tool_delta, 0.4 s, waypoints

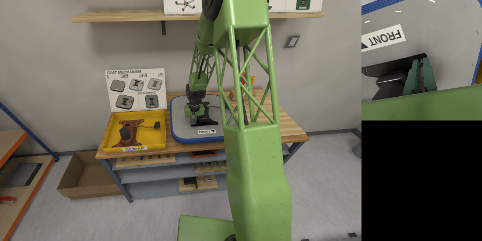R 78 664 663, 0 100 0, -99 0 -11, 10. Base. Camera 1534, 0 69 72, 100 0 0

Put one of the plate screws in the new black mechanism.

R500500506500500500490 B500500500
